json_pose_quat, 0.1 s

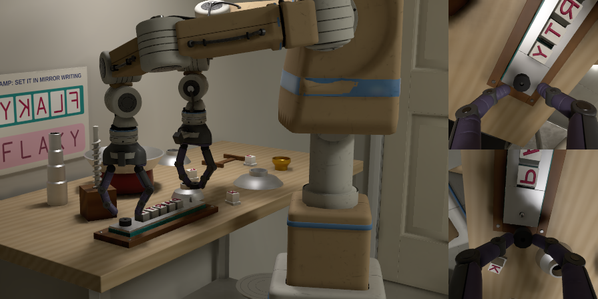R 333 -74 852, -1 -1 -100, 93 -36 0, 21, tips 0 -20 146, 0 18 146. L 439 155 846, 0 0 -100, -100 -10 0, 36, tips 0 27 146, 0 -26 147. Base. Camera 19 1517 1280, 15 -97 -21, -99 -15 1
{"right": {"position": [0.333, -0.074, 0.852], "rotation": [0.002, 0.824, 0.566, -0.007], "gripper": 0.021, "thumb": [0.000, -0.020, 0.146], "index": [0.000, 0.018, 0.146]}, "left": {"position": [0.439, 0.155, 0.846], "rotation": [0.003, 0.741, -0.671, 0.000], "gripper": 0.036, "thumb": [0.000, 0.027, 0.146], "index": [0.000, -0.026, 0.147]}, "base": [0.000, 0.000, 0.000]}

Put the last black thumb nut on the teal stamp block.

{"right": {"position": [0.339, -0.052, 0.844], "rotation": [0.001, 0.783, 0.622, -0.004], "gripper": 0.006, "thumb": [0.000, -0.011, 0.143], "index": [0.000, 0.006, 0.142]}, "left": {"rotation": [0.003, 0.742, -0.671, 0.000], "thumb": [0.000, 0.027, 0.147]}}
